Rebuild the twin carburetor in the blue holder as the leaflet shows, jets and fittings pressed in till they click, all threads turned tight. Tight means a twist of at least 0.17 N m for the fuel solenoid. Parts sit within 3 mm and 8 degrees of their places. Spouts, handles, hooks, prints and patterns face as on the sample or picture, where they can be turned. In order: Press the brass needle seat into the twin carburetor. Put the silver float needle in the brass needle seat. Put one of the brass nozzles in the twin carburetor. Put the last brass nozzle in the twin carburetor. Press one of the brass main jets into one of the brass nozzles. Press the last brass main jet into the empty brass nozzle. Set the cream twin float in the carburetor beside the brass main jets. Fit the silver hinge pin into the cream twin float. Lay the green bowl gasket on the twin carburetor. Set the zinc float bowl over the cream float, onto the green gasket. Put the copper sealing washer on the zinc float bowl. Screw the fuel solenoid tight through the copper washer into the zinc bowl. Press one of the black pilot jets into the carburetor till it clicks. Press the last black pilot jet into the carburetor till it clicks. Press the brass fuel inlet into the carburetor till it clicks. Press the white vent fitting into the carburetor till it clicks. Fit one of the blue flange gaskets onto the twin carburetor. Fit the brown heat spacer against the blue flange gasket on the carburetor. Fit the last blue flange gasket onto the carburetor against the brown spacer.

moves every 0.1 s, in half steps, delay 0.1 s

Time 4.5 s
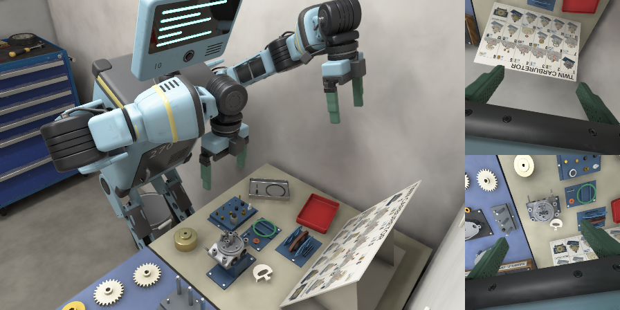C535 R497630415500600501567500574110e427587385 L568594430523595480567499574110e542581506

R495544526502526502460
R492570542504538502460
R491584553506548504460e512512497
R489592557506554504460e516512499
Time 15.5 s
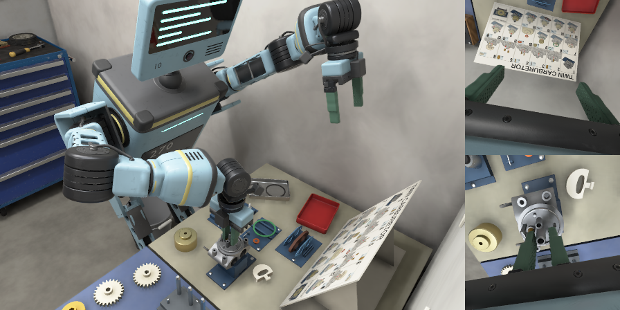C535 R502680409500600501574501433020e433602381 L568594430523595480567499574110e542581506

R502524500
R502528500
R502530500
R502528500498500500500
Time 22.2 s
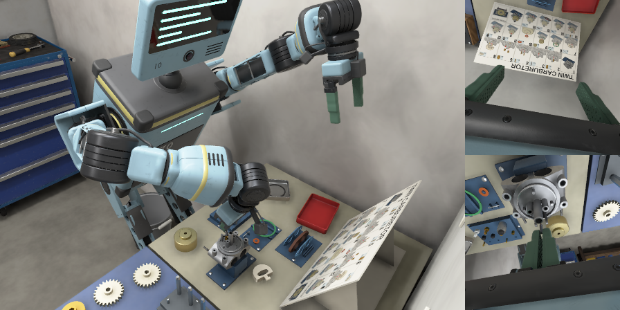C535 R498673414471592526433500426003e441596387 L568594430523595480567499574110e542581506

R500512500
R500512500
R500512500
R500512500
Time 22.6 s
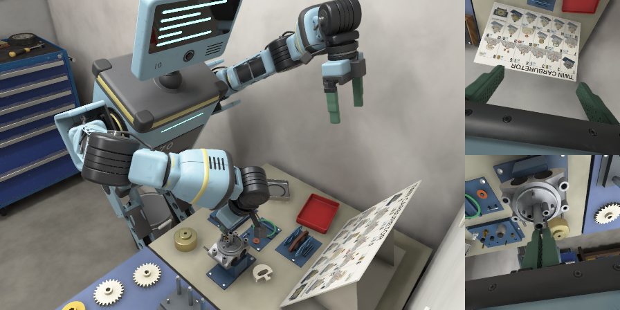C535 R498675414471592526433500426003e442598387 L568594430523595480567499574110e542581506

R500512500
R500508500
hold
hold
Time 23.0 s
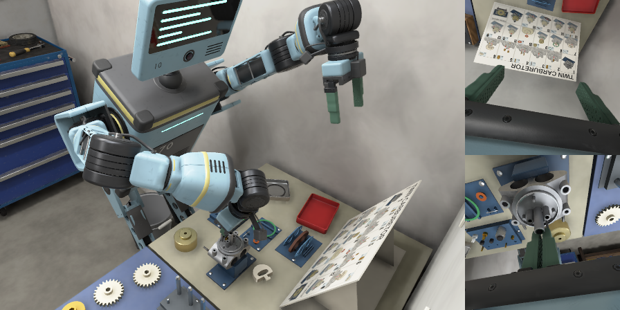C535 R498677414472592526433500426003e442599387 L568594429523595480567499574110e542581506

R500500500500502500510
R500500500500502500509
R500500500500500500500
hold
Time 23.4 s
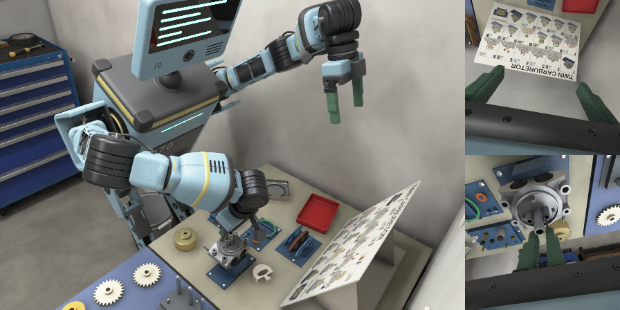C535 R498677414472592526433500426012e442599386 L568594430523595480567499574110e542581506

hold
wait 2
R500480502e498484506
R500462506498502500503
R499468528496510496500
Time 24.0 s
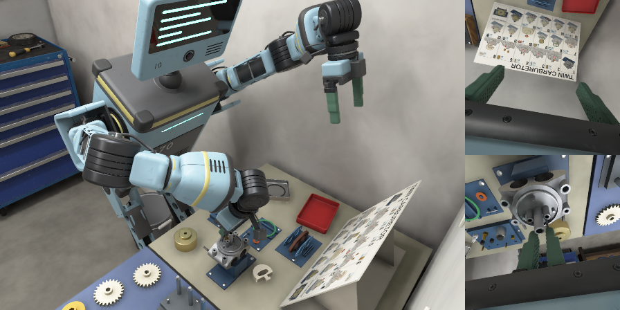C535 R498674414472592526433500426012e442596388 L568594429523595480567499574110e542581506

R497492554492520492500e488482503
R498516572489528489500e494490502
R500534580487532489500e507490510
R498540584485532489500e519490517
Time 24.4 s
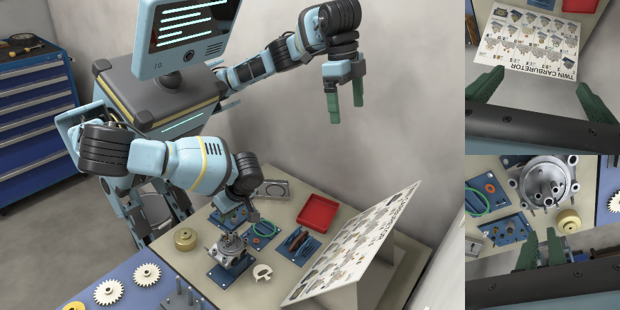C535 R498673424480595524424500435015e440593388 L568594430523595480567499574110e542581506

R498540584485532489500e527490523
R498540584485534489500e538484536
R496540582484534491500e548488544
R496540582484534493500e559486559
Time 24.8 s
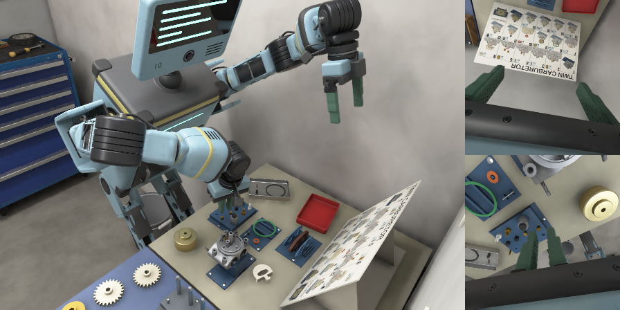C535 R497682442492598516410500456015e446590394 L568594429523595480567499574110e542581506

R496540580484534495500e564488569
R496540576484532495500e564498571
R495540568486528495500e560504573
R498538544490518497500
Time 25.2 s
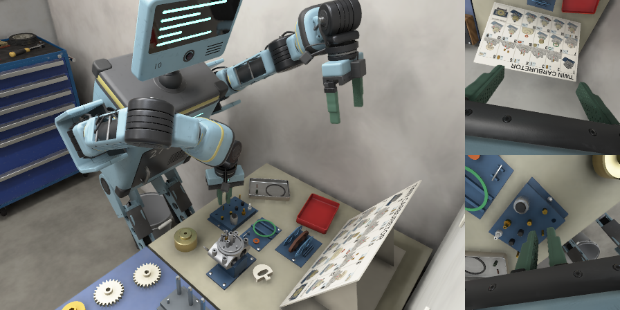C535 R496690459499600505402500478015e460589408 L568594430523595480567499574110e542581506

R499536518
R500522504500504500500
hold
hold
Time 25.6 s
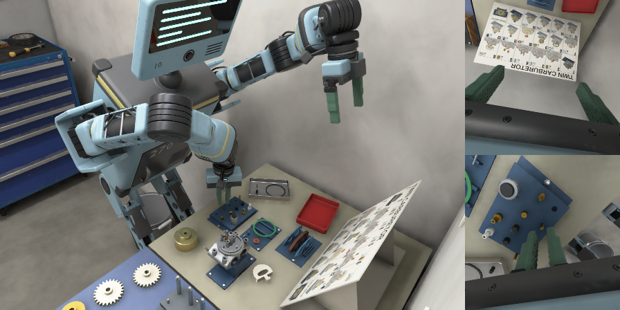C535 R496697466500600500401500486015e467590416 L568594430523595480567499574110e542581506

R500500500
R500502500
R500508500
R498514500
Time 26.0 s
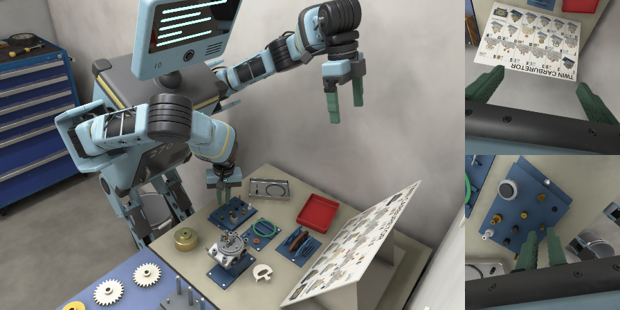C535 R496698466500600500401500487015e467590416 L568594430523595480567499574110e542581506

R498516500
R500512500
R500506500
hold
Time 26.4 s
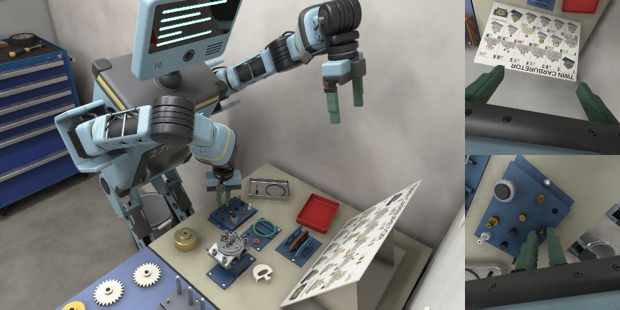C535 R496701466500600500401500487015e468592416 L568594430523595480567499574110e542581506

hold
R500500500500500500485
hold
hold
hold
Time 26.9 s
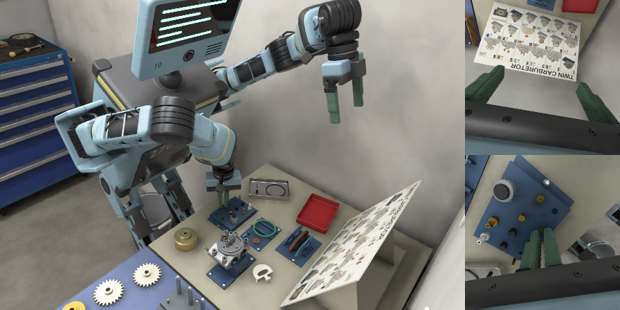C535 R495701466500600500401500487004e468592416 L568594430523595480567499574110e542581506

hold
hold
R500478498
R502456492500504500500
R506446468500514500500
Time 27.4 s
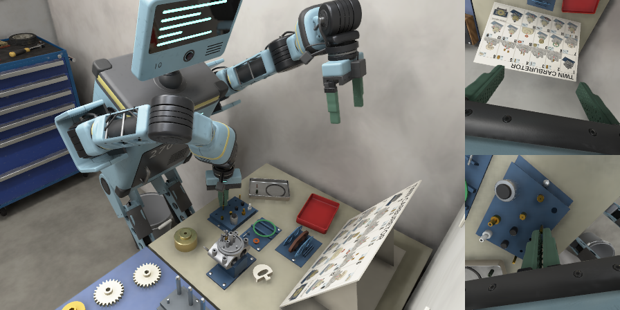C535 R496698465500600500401500487004e467591416 L568594430523595480567499574110e542581506

R509448443500526500500
R512452427500536500500
R516454419500538500500
R516454417500538502500
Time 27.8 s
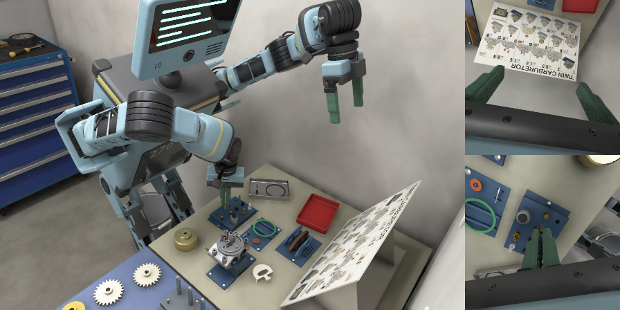C535 R498687453500600500400500508004e458585408 L568594429523595480567499574110e542581506

R516454419500540502500e447502449
R516454419500540500500e450506453
R514454417500540500500
R516454417500538500500
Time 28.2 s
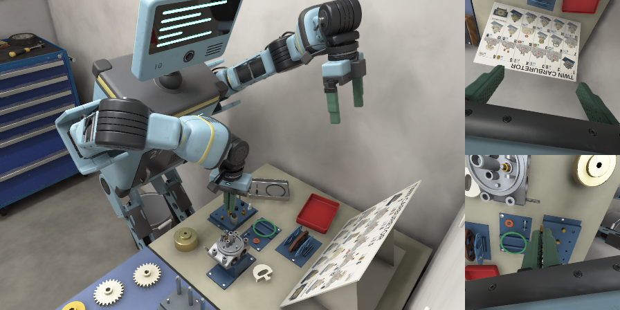C535 R501677435500600501407500537004e446585398 L568594429523595480567499574110e542582506

R516456421500538500500e462512466
R514462425500538500500e468514470
R513474431500534500500
R508500454500522500500
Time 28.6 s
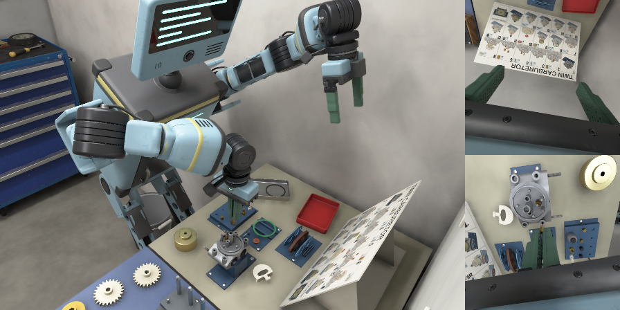C535 R505668418500600501421499561004e438586391 L568594429523595480567499574110e542581506

R505524478500510500500
R502524494
hold
hold
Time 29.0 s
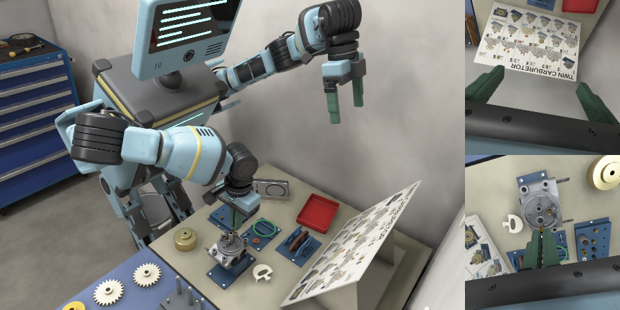C535 R506671413499600501426499567004e437588389 L568594429523595480567499574110e542581506

hold
R500502500
R500506500
R500510500
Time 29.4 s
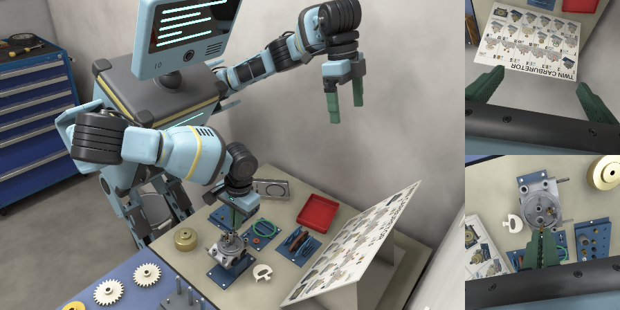C535 R505671413500600501426499567004e437588389 L568594430523595480567499574110e542581506

R500510502
R500510500
R500510500
R500510500
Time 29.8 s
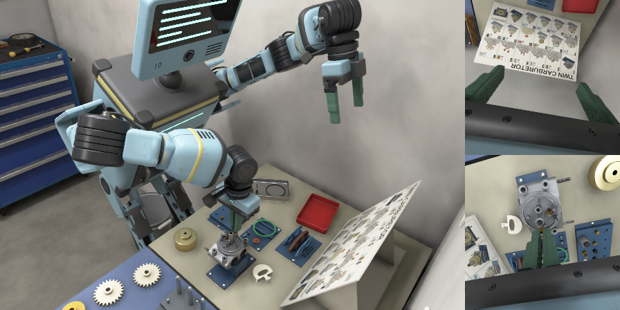C535 R505674413500600501426499567004e438589389 L568594430523595480567499574110e542581506

R500510500
R500512500
R500512500
R500510500
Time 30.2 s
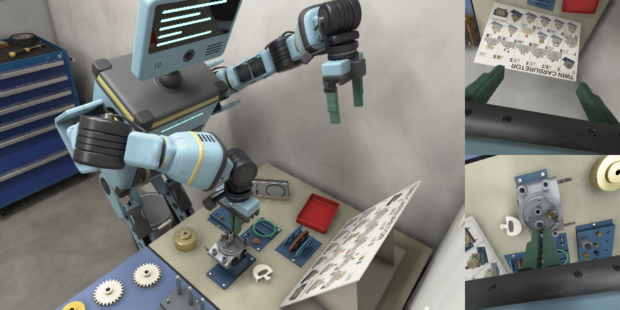C535 R505676414500600501426499567004e439590389 L568594430523595480567499574110e542581506

R500510500
R500510500
R500510500
R500508500
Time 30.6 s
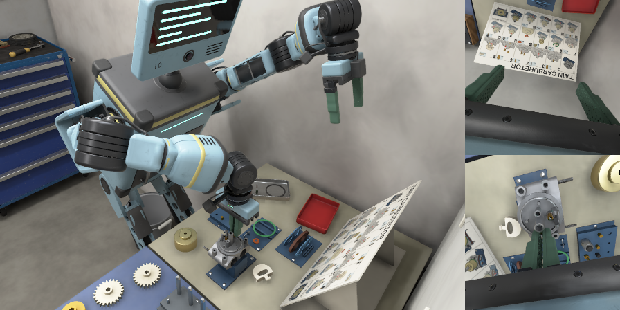C535 R505678414500600501426499567004e439591389 L568594430523595480567499574110e542581506

hold
hold
hold
R500500500500500500510
R500500500500500500509
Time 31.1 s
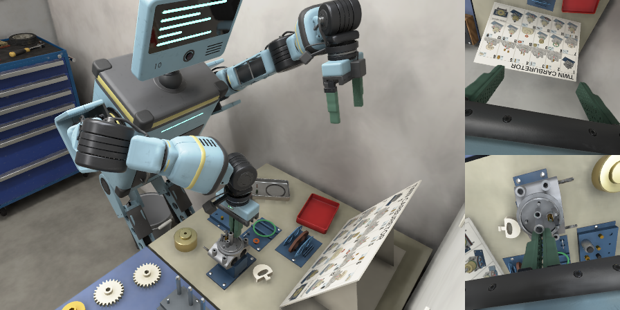C535 R505679414500600501426499567006e440591389 L568594430523595480567499574110e542581506

hold
hold
hold
hold
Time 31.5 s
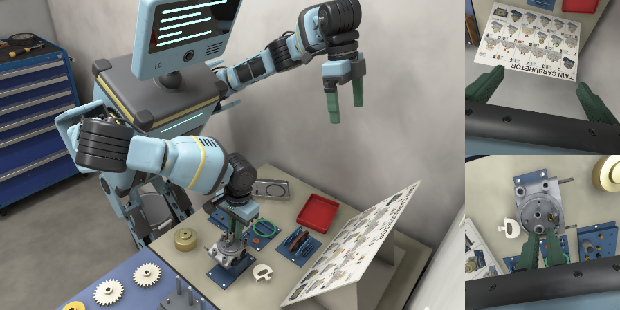C535 R505679414500600501426499567013e440591389 L568594430523595480567499574110e542581506

hold
hold
hold
hold
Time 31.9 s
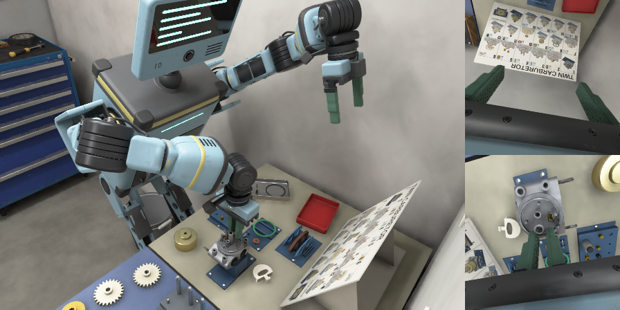C535 R505679414500600501426499567013e440591389 L568594430523595480567499574110e542581506

hold
hold
R500478502
R501460510500494500500
R504472540500476500500
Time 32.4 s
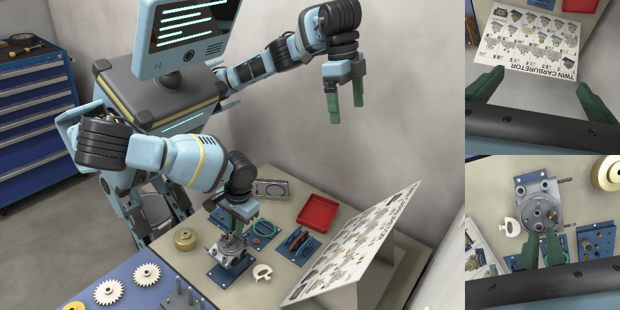C535 R506675414500600501425499566013e439589389 L568594429523595480567499574110e542581506

R503496568500460500500
R503506552500470500500e520516503
R501504520e505534484
R500502500e497546472
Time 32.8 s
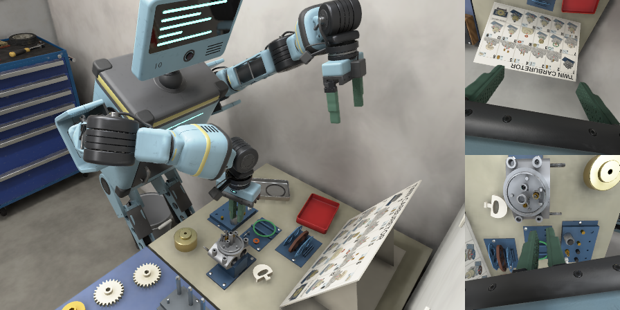C535 R506674424500600501413499550013e442590391 L568594430523595480567499574110e542581506

Re499550474
R501506516500490500503e507540486
R503522558500466500500e532532506
R507532594498446500500e558520529
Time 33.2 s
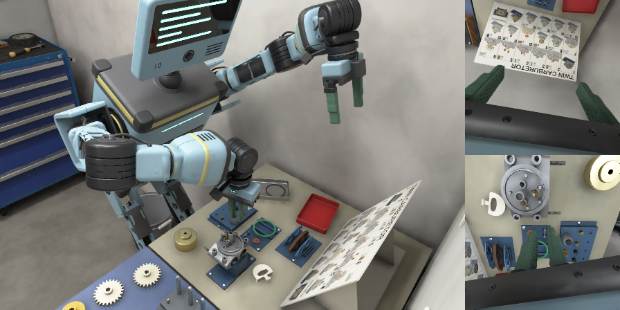C535 R506676429500600501408499540016e444601387 L568594429523595480567499574110e542581506

R507538608498438500500e568516543
R507538608500436500500
R505540606500436502500e569534549
R507536606500436500500e567538553
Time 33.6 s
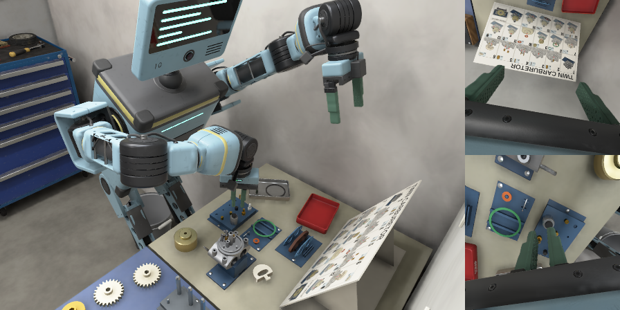C535 R508684452499600500400499494016e459606397 L568594430523595480567499574110e542581506

R507536606500436500500
R507536604500438500500
R505538598500442500500
R504538580500452498500
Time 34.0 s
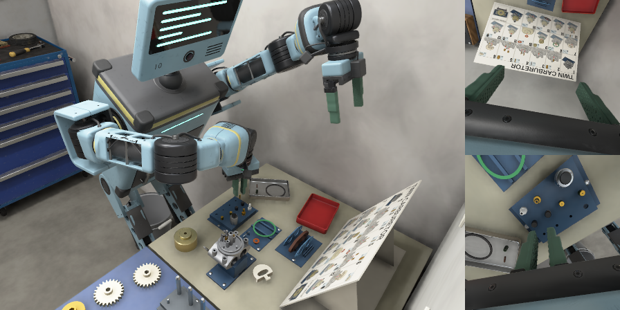C535 R509691472499600500411499455016e470612407 L568594430523595480567499574110e542582506

R502540548500472498500
R501534520500488500500
R500518504
hold
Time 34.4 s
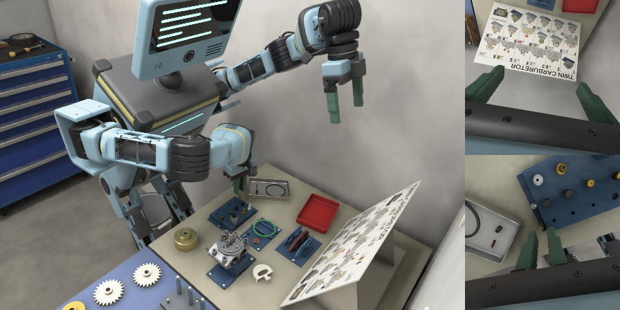C535 R509698481500600500421500438016e477618416 L568594429523595480567499574110e542582506

hold
R500500500
R500504500
R500510500
R498516500502502500500
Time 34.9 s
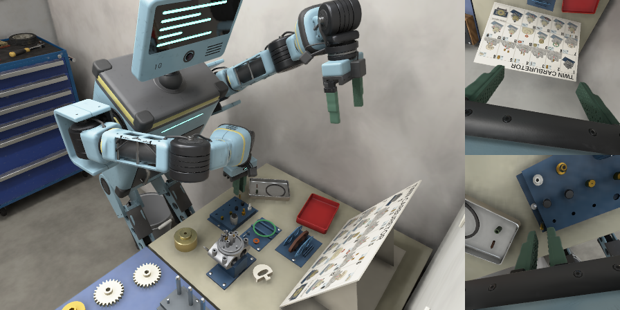C535 R509699481500600500421500439016e477618416 L568594430523595480567499574110e542582506

R498516500
R500510500500500500500
R500504500
R500502500
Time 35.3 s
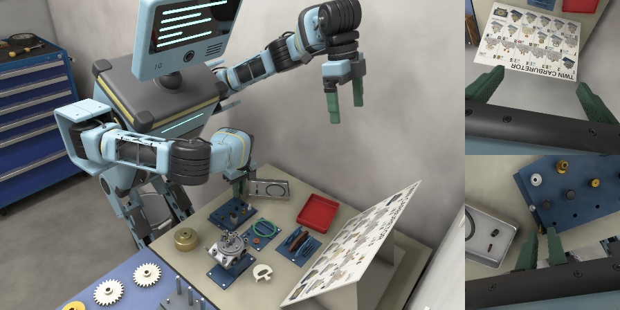C535 R509702481500600500421500439016e477620416 L568594429523595480567499574110e542582506

R500500500500500500484
hold
R500500500
hold
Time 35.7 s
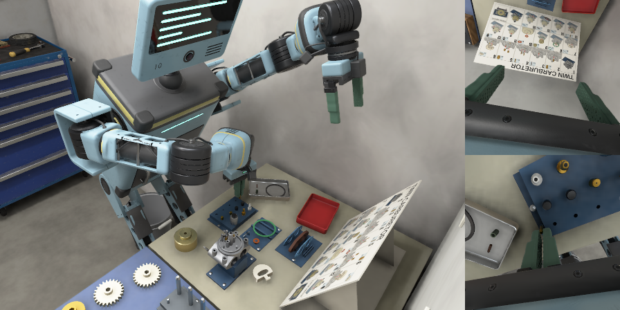C535 R509702481500600500421500439004e477620416 L568594430523595480567499574110e542582506

hold
hold
R500480498
R498460494500496500500
R497448474500484500500
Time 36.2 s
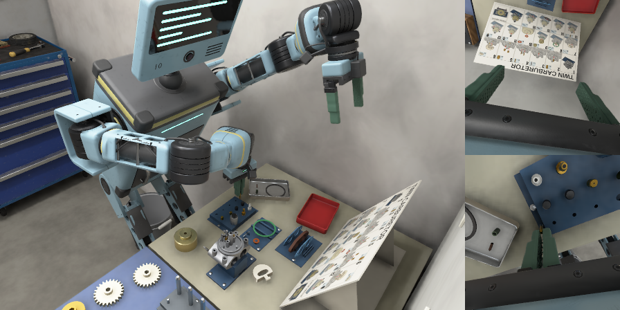C535 R509698480500600500421500438004e476617415 L568594430523595480567499574110e542582506

R493448450500472500500
R490450426500460500500
R487456411500450502500
R487458405500444502500
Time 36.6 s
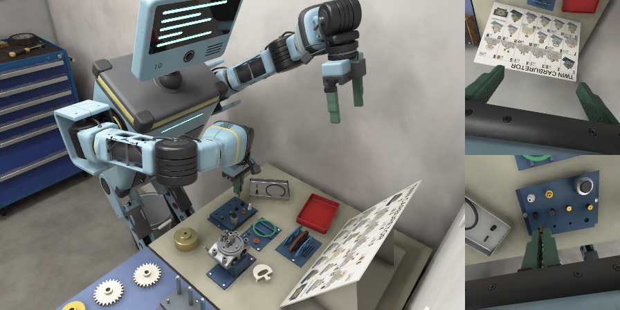C535 R507687466500600501442501419004e467612403 L568594429523595480567499574110e542582506

R487460405500444502500e435482433
R487458405500444502500e433484439
R487458405500444502500e431484445
R485460405500444500500
